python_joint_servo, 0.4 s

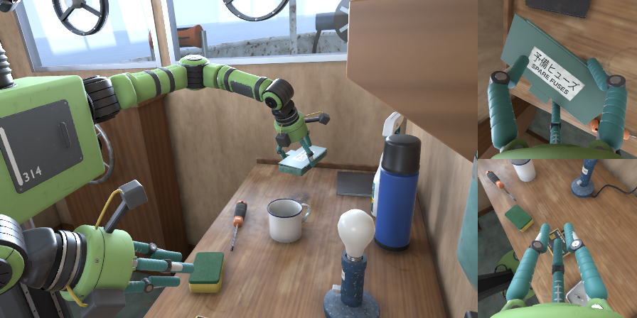R joints 25 52 -20 133 -104 65 -37, 444 -103 200, 41 71 -57, 89 -19 41, 25. L joints 102 69 -113 90 69 -76 -113, 515 510 125, 20 37 -90, 69 -71 -14, 89. Torso joints 771. Camera 682 -423 522, -34 86 -38, 94 34 -8
right.servo_j([0.440, 0.909, -0.357, 2.318, -1.820, 1.127, -0.637])
right.gripper.move(0.025)
left.servo_j([1.781, 1.212, -1.967, 1.566, 1.198, -1.320, -1.966])
left.gripper.move(0.089)
torso.move(0.771)

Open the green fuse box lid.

right.servo_j([0.439, 0.910, -0.356, 2.317, -1.818, 1.127, -0.639])
left.servo_j([1.672, 1.235, -1.976, 1.422, 1.202, -1.109, -2.169])
left.gripper.move(0.079)
